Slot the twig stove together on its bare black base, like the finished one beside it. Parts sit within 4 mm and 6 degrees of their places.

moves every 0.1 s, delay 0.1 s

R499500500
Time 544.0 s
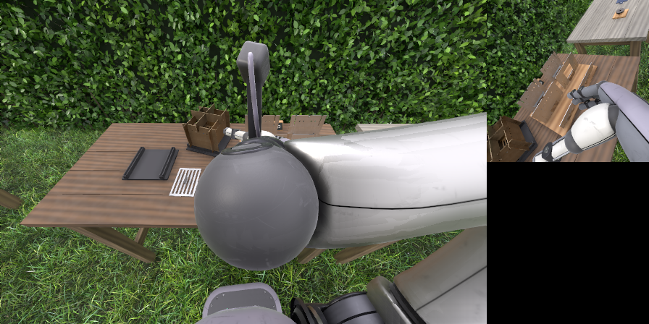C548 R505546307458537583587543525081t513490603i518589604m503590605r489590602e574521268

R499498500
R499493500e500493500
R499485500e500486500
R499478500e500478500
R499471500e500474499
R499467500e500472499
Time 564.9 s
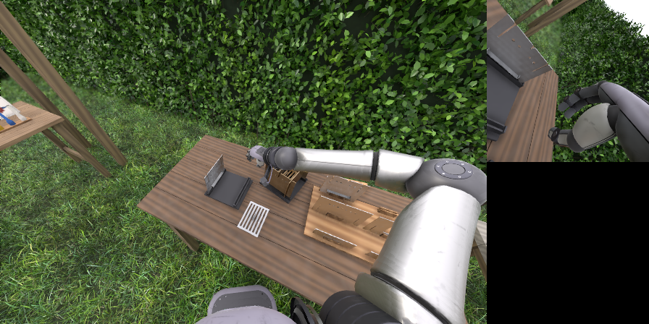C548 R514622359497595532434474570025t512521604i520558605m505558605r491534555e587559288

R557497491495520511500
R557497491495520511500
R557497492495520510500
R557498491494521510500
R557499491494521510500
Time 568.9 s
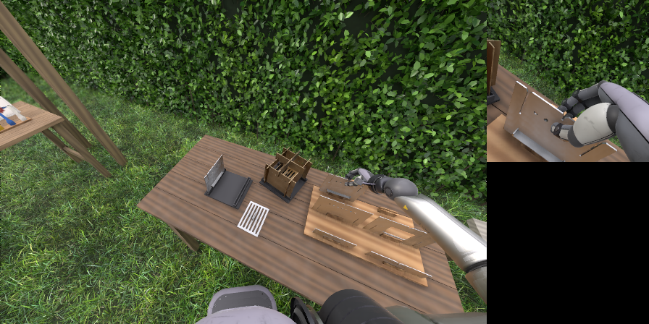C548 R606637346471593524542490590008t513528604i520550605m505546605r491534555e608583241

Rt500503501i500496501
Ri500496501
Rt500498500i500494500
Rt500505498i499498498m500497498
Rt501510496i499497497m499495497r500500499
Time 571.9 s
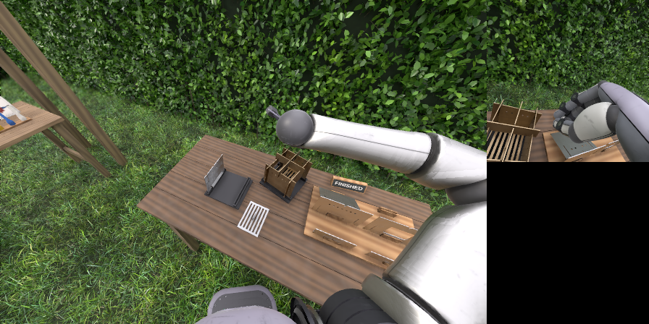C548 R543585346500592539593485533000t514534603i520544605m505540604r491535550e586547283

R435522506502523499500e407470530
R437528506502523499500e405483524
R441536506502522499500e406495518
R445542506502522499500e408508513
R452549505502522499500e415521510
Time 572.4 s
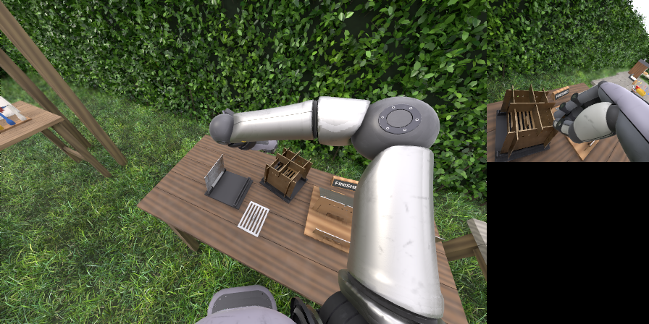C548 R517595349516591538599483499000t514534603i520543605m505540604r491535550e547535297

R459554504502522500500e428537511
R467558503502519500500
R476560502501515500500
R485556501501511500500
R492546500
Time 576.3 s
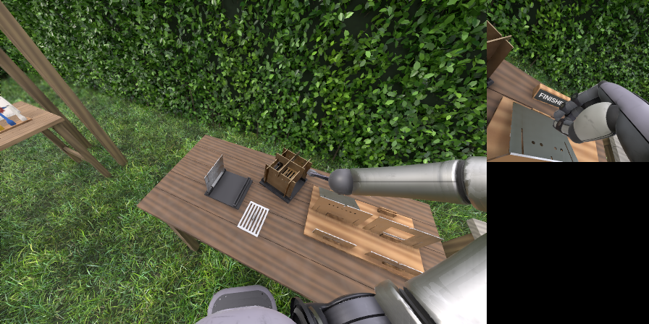C548 R588628333511599509572486568000t514534603i520543605m505540604r491535550e588533266

R563520487490478498500
R562525487491480498500
R559530487492483499500
R545534489495489499500
R529535493497494499500
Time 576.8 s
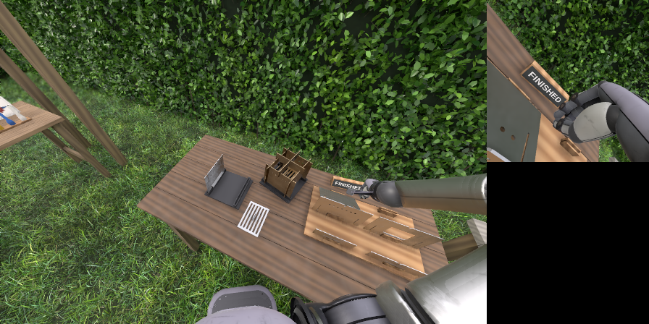C548 R615637328512599500547494588000t514534603i520543605m505540604r491535550e591535264

R513530496
R505523499
R500518500
R499515500
R495511501
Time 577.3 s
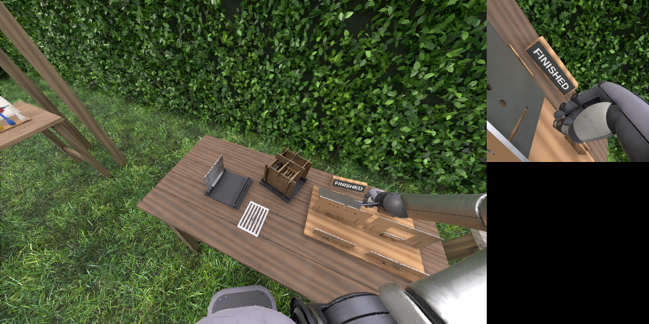C548 R623650326512599498542497591000t514534603i520543605m505540604r491535550e598546263

R493507503
R490503504
R488501505
R487500505
R488499505
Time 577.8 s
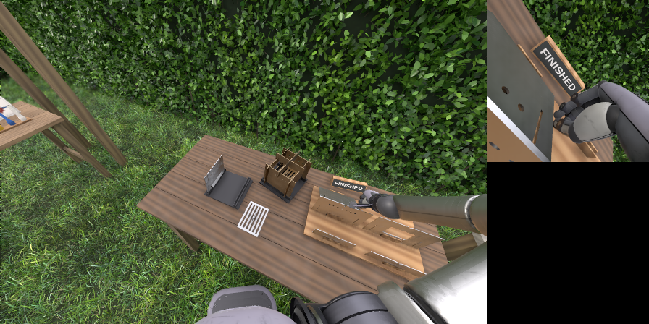C548 R621653327513599498542496590000t514534603i520543605m505540604r491535550e598549265

R487499505e499501503
R486499505
R487499505
R488499505
hold
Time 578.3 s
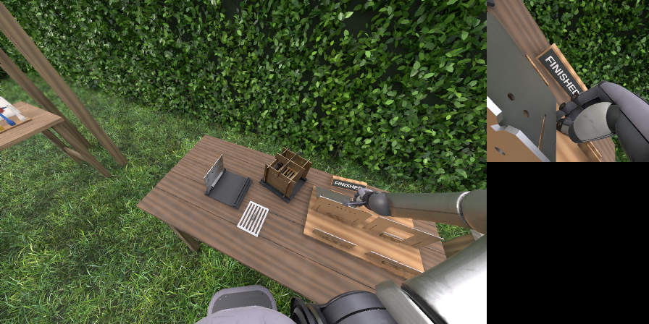C548 R616653329513599498543496590000t514534603i519543605m505540604r491535550e597549267

hold
hold
R498499500
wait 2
R496499501
R494499502
R493499503
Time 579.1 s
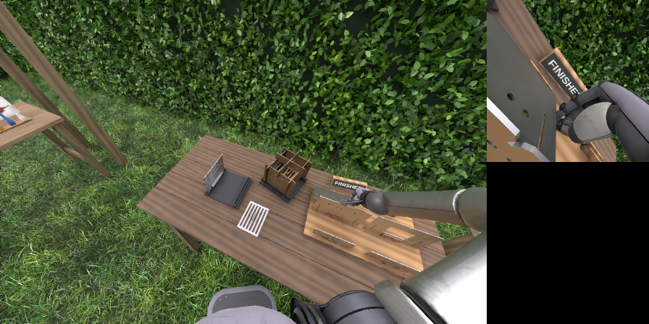C548 R614653330513599498543496590000t514534603i519543605m505540604r491535550e597549267

R493499503
R494499502
hold
hold
hold
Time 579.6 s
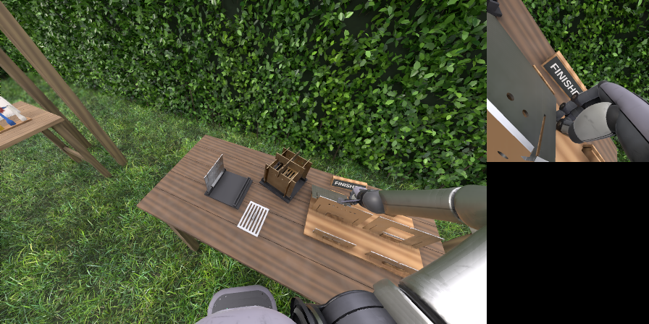C548 R613653331513599498542496590000t514534603i519543605m505540604r491535550e597549268

hold
hold
hold
hold
R502498498t499500500i500501500m500501500
R504496497t499496501i500505501m500506501r500499502
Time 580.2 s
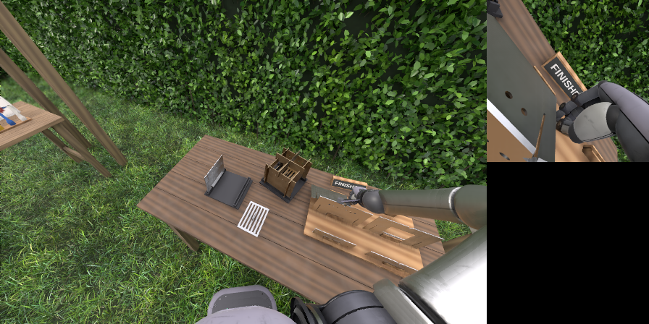C548 R612653331512599498542496590000t514534603i520543605m505540604r491535550e597549268

R504489498t499491501i501510501m500512501r500499504
R501481499t499489501i500511500m500514500r500499504
R494469500502501497500m500510500r500500503
R485460500503503494500i500504500
R472458499506505489500
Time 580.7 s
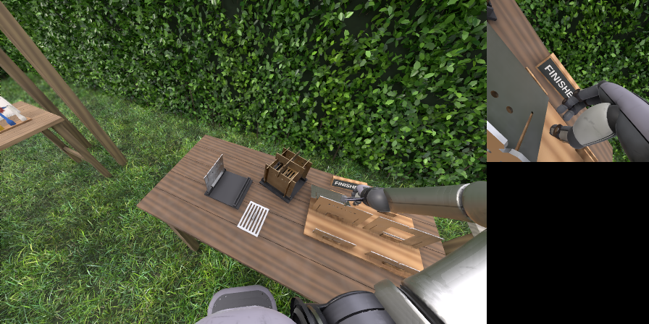C548 R613648331513599499543496590018t512524604i520554605m505554605r491534555e595544267

R461462498508507486500e475470507
R451470499509507484500e474479516
R446477500509508483500e474489526
R443484501509508482500
R442489501510508482500
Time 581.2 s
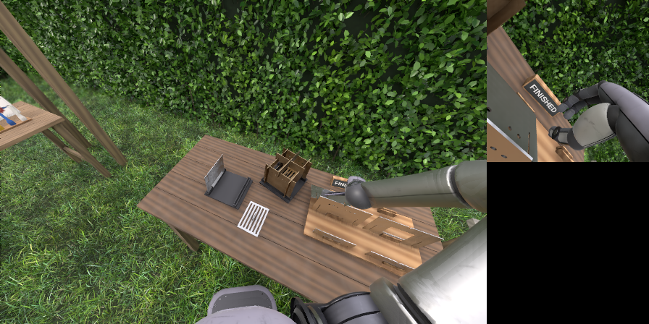C548 R598633331532594507548477585021t512523604i520556605m505556605r491534555e585532271

R441494500510508482500
R441499500510508482500
R442507500510508482500
R445516500509507483500
R456525499507505487500
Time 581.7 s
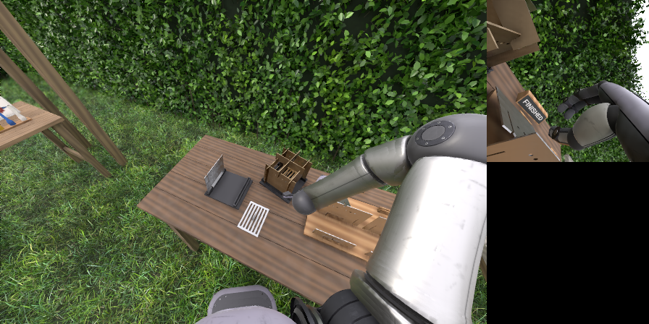C548 R575631332557581514548453574021t512523604i520556605m505556605r491534555e568539292

R470530499505504491500e459542531
R487527500e468529519
R499521501
R505514502
R507510501
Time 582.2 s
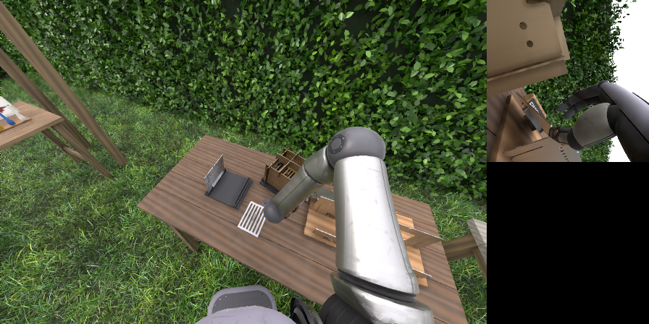C548 R564641332568571516545442567021t512523604i520556605m505556605r491534555e551554305

hold
hold
R500500500
hold
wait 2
R505501501
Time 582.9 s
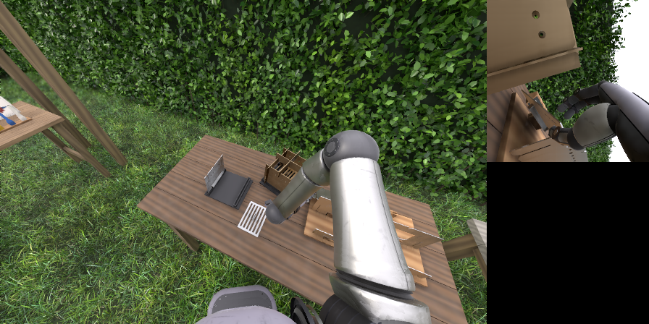C548 R566644333568572516546442567021t512523604i520556605m505556605r491534555e551556306

R510503503
R515505504
R517506504501500499500
R516506504
R514505504
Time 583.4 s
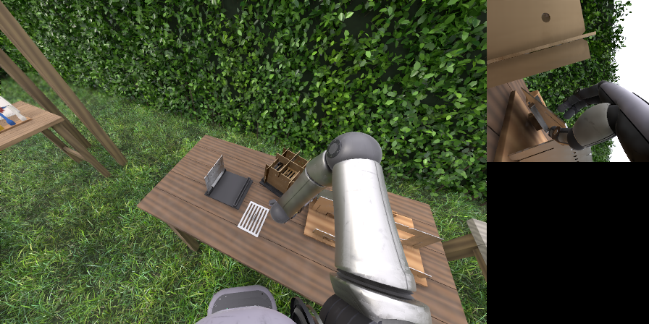C548 R571646334568571516545441567021t512523604i520556605m505556605r491534555e553557306

hold
R504501501
hold
hold
R499499499
hold
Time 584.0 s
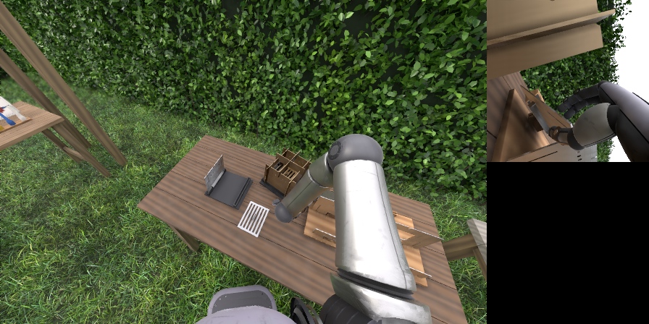C548 R574647335569571516545441567021t512523604i520556605m505556605r491534555e555559306

hold
hold
R498499499
hold
R498499499
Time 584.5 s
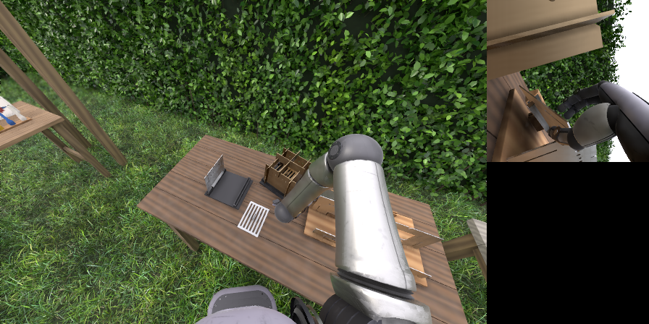C548 R574647335569571517545441567021t512523604i520556605m505556605r491534555e554559306

hold
hold
hold
hold
hold
